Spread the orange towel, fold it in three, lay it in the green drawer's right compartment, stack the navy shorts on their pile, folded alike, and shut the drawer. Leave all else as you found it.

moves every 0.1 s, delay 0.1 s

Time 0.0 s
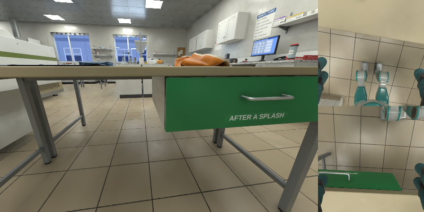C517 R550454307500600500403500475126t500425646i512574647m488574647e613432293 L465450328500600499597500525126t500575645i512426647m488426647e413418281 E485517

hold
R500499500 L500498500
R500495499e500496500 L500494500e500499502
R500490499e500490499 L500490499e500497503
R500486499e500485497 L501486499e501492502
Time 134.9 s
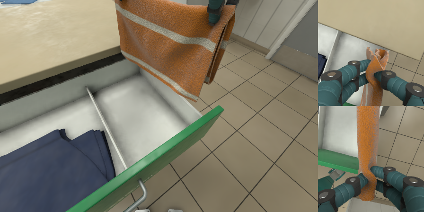C554 R523521311500600500562500578001t500488644i512507645m488507646e582427282 L476521350483598514562499578001t500512645i512494647m488493647e432447291 E500554

R494509489500509500500 L510509506503509503500
R493510489500510500500 L510510506503510503500
R493511490500510500500 L509511506503510503500
R494512492500510500500 L507512504503510503500
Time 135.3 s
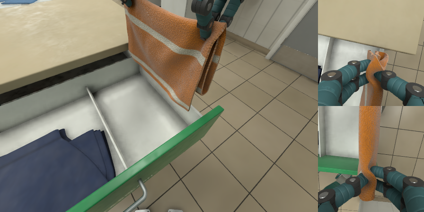C554 R520525307500600500573500569001t500488644i512507645m488507646e579427283 L480525353481596521573499568001t500512645i512494647m488493647e437450292 E500554

R496513494500509500500 L506513503503509502500
R497515496500507500500e491504504 L505515502502507502500
R498518498500505500500e491506505 L503518502502505501500
R498522499500503500500e492511506 L502522502501503501500
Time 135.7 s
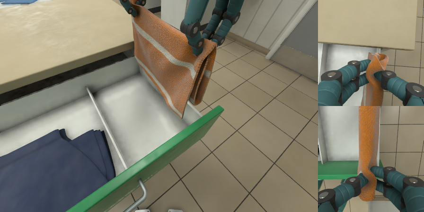C554 R519531304500600500580500559001t500488644i512507645m488507646e576428285 L483531354481595526581500559001t500512645i512494647m488493646e439453292 E500554

R499526499500502500500e492515507 L501527501501502501500
R498528499e491516507 L501528501501502501500
R499530499500501500500e492518508 L501530500501502500500
R499527499e493518507 L501527500
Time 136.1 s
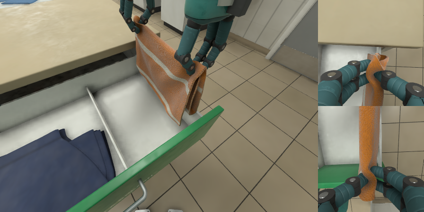C554 R518543304500600500582500557001t500488644i512507645m488507646e572434288 L483543355480594528582500557001t500512645i512494647m488493646e442460292 E500554

R499527499500501500500e493518506 L499527500
R499525500e493516504 L500524501
R499525499e493517504 L500525499
R500521500e495515503 L499522499
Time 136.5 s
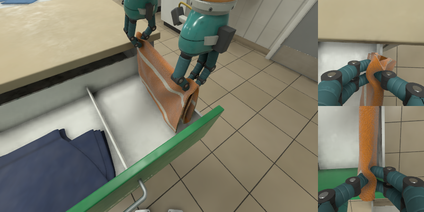C554 R518555304500600500583500556001t500488644i512507645m488507646e569442290 L483555355481594529583500556001t500512645i512494647m488493646e444467292 E500554

R500518500e496512503 L499518500
R500512500 L499512500
R500509499 L500509499
L500503500
